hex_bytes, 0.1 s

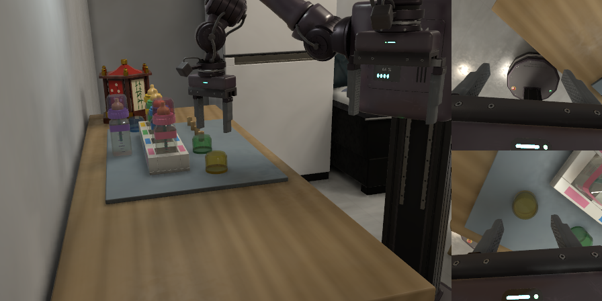R -38 256 1023, 0 100 0, -80 0 60, 72. L 254 154 669, 0 100 0, -77 0 63, 110. Base. Camera 384, -1 30 95, 100 3 0

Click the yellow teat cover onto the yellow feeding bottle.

7FF7F989A800800800588800800800800800800000800800800
